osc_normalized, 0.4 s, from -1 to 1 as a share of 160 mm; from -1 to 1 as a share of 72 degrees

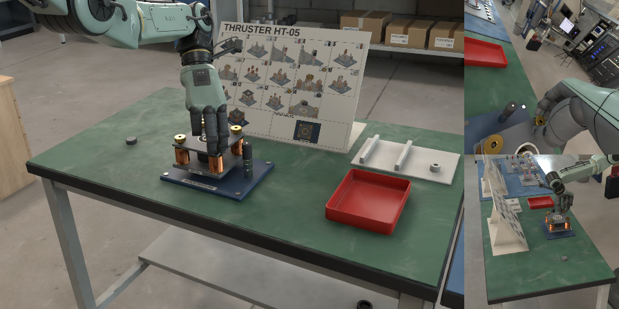R 617 96 110, 0 0 -100, -59 -81 0, 20, tips 20 36 149, 31 75 150, 7 76 150, -14 51 68. Base. Camera 18 -589 565, 60 64 -47, 71 -71 -5

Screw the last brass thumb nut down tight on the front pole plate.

[-0.003, 0.001, 0.000, 0.002, -0.002, 0.381, 0.47, -0.001, -0.033, 0.000, -0.001, 0.037, 0.000, 0.000, 0.021, 0.000, 0.000, -0.017, 0.057, 0.000, 0.000, 0.000]
